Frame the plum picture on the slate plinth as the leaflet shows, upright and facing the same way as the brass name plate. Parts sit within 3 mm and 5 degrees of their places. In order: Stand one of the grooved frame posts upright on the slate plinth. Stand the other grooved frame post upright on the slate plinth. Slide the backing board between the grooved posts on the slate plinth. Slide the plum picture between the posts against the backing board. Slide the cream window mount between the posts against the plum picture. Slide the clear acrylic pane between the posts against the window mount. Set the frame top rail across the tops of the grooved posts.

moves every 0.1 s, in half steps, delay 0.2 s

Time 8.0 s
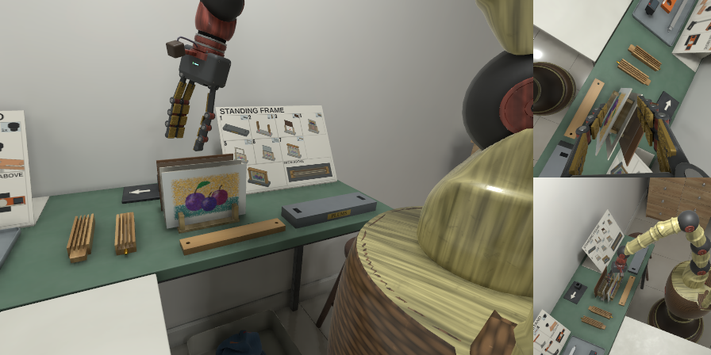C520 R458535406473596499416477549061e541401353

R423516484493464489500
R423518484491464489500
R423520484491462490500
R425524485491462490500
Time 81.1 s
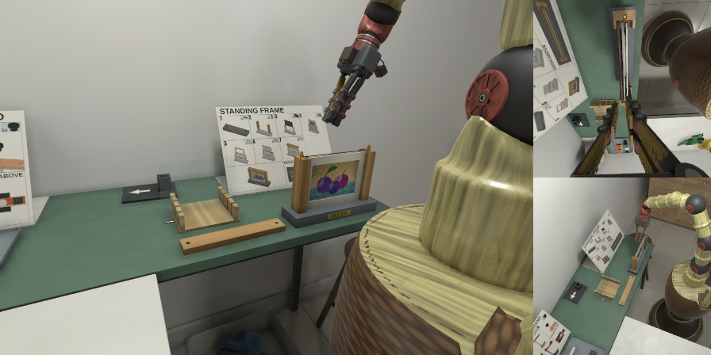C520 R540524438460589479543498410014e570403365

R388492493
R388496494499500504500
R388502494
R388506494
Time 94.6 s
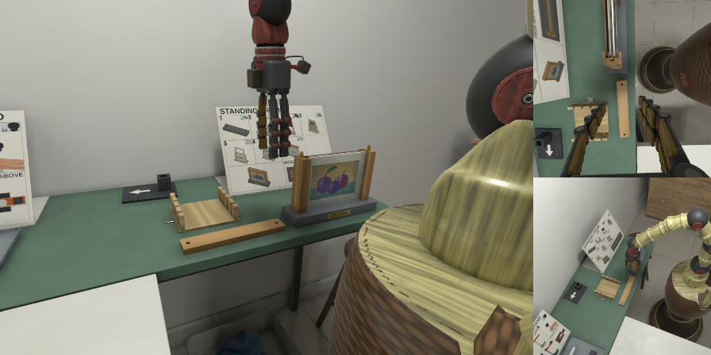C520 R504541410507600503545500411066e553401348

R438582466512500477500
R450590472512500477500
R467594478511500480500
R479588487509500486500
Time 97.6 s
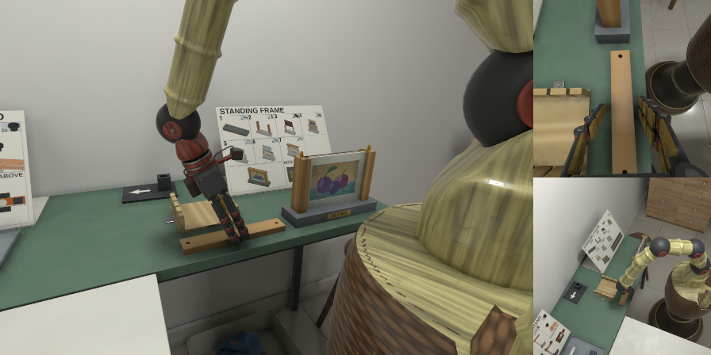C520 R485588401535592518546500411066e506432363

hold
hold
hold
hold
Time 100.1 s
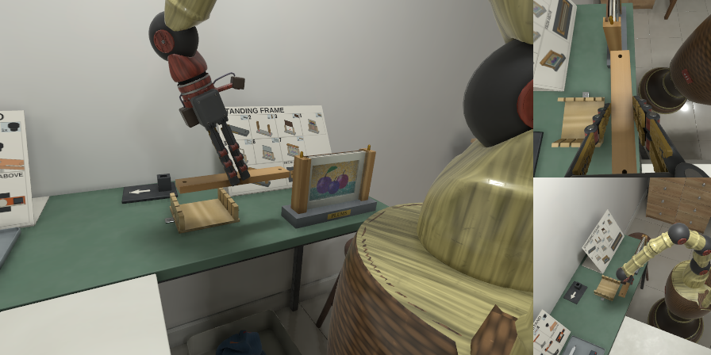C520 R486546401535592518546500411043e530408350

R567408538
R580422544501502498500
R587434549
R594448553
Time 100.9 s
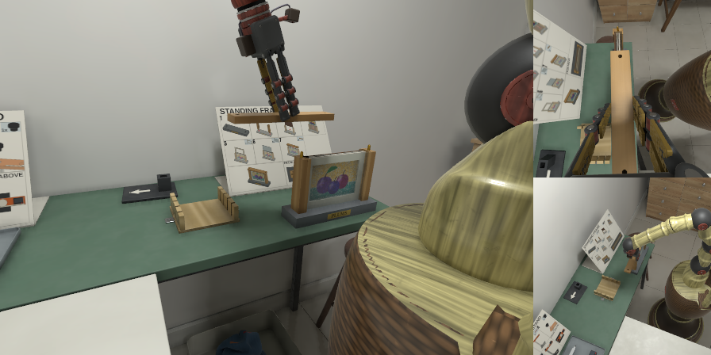C520 R514518417534592517545500411043e554398343

R605508557503502497500
R600526555
R593546551
R571566539
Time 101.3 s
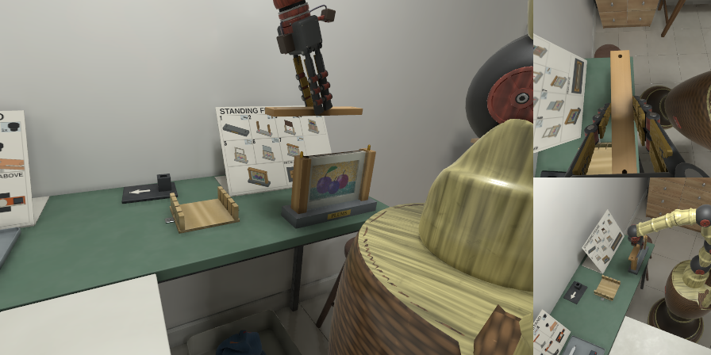C520 R537517429535592516544499410043e561397344

R548576527
R523568512
R509550503
R501526496502500501500
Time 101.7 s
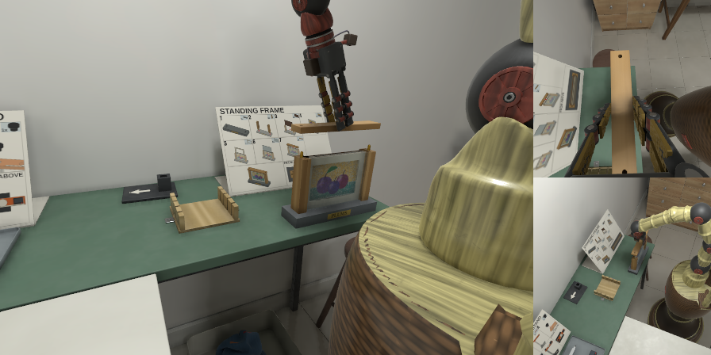C520 R549529436535592516543499410043e560399351

hold
hold
hold
hold
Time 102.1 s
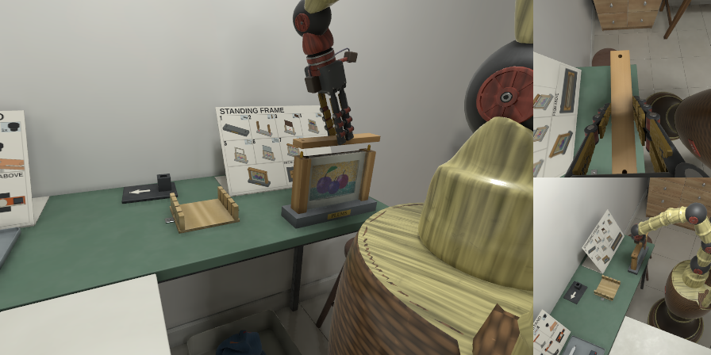C520 R550536437535592517543500410043e558401354

hold
hold
R499498497
hold
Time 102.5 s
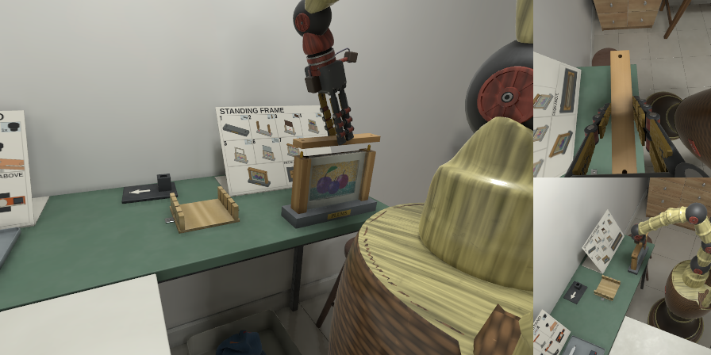C520 R550536437535592517543500410043e558401355

hold
hold
R503504499
R504510499
R504512499
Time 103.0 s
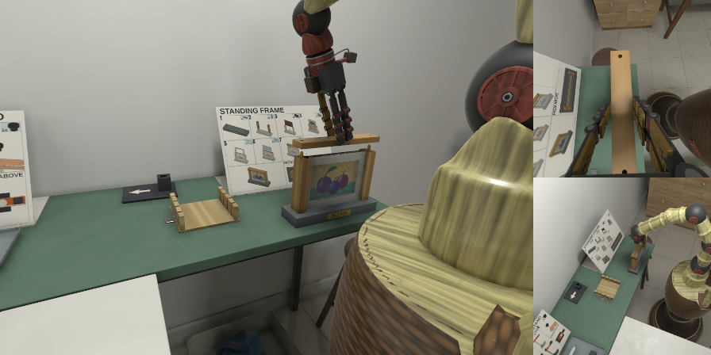C520 R550536437535592517543500410043e558401355

R503508499
R501506498
R501506498
R501510498
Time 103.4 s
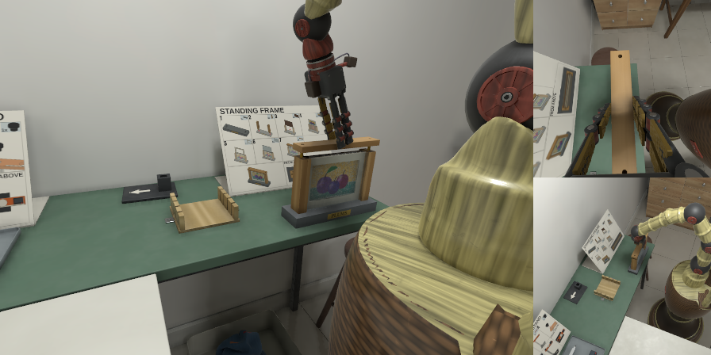C520 R550539437535592517543500410043e558402356

R501512498
R501512498
R501510498500500500500
R501506498
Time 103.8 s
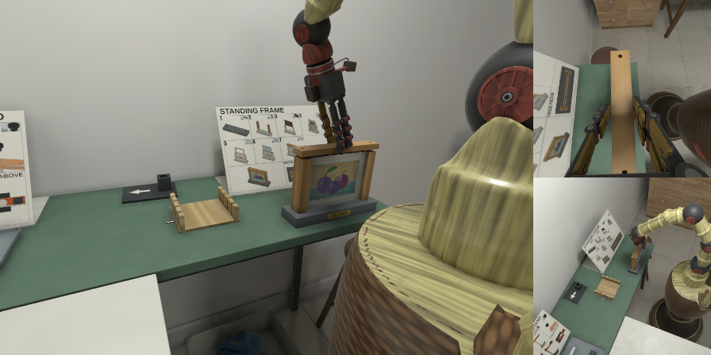C520 R550542437535592517543500410043e557403358

hold
hold
R501500498500500500517
hold
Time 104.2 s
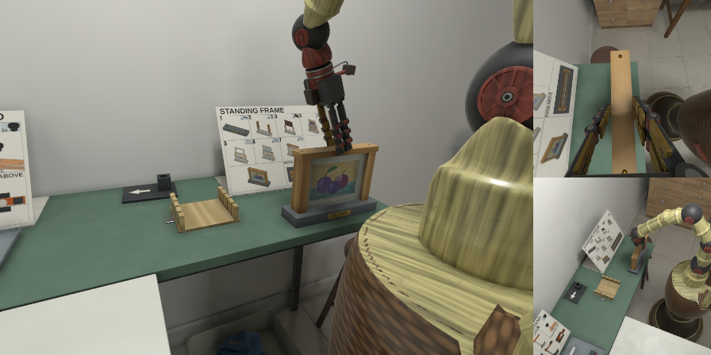C520 R550543437536592517543499410043e556404359

hold
hold
hold
hold
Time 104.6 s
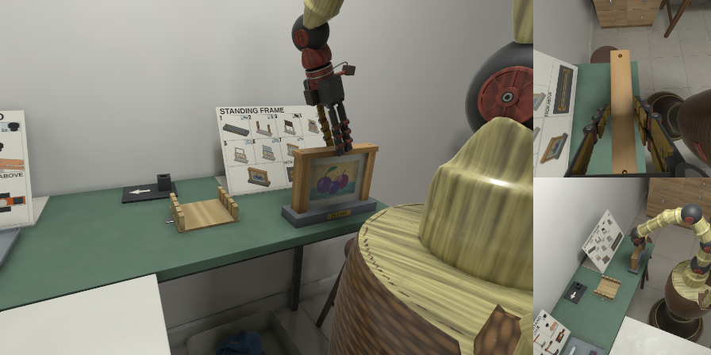C520 R550543437536592516543499410053e556404359

hold
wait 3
R499484497
R494466494500500500540
R486442491
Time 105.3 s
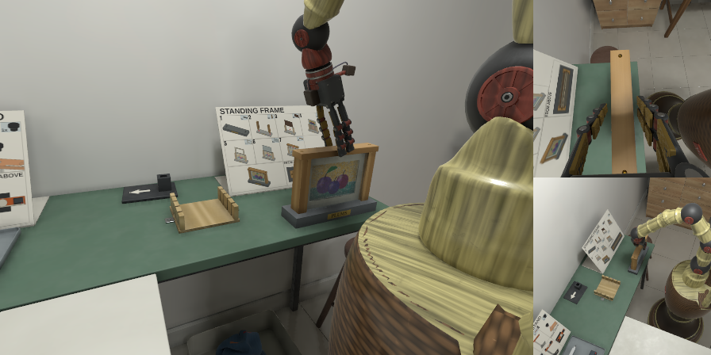C520 R550543437536592516543499410060e556404359

R481424487
R475408487
R470402483
R470404483
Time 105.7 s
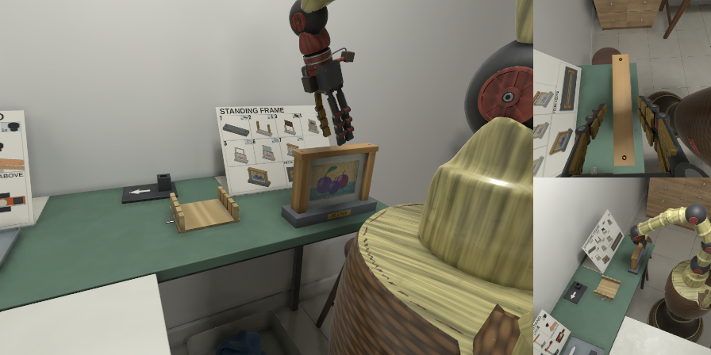C520 R547531435536592517543500410069e559399350

R471414486
R479434488
R486456491
R495476496
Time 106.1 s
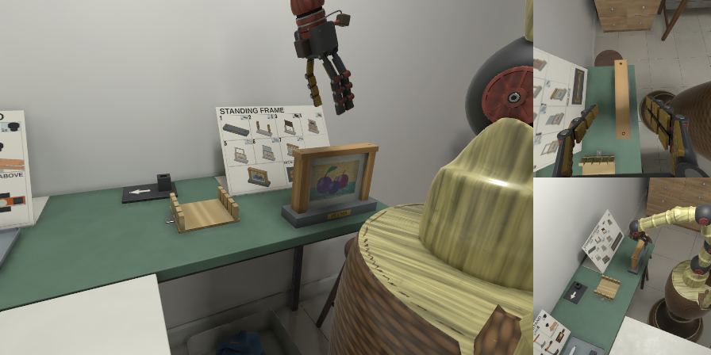C520 R541515433536592517543500410099e561397343

hold
hold
hold
hold
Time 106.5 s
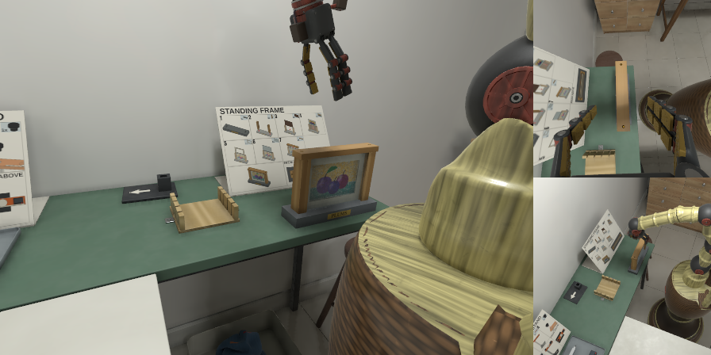C520 R539509432536592517543499410100e562396341

hold
hold
hold
R503496499
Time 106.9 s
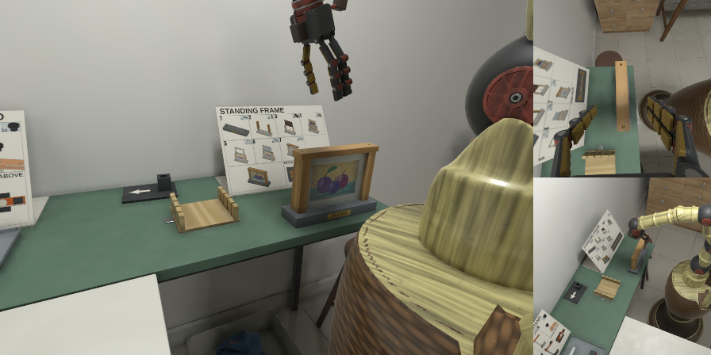C520 R539509432536592516543499410100e562396341

hold
hold
hold
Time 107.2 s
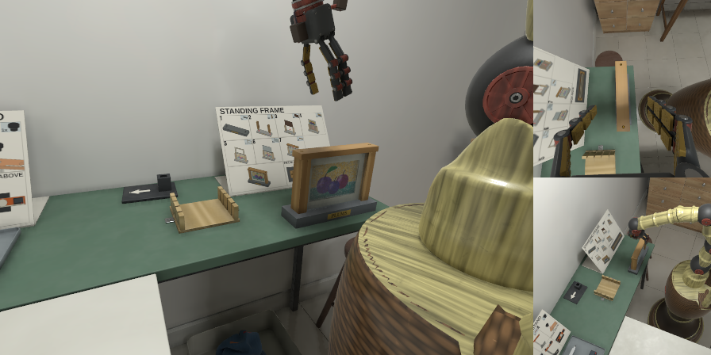C520 R539509432536592516543499410100e562396341

R503498499
done
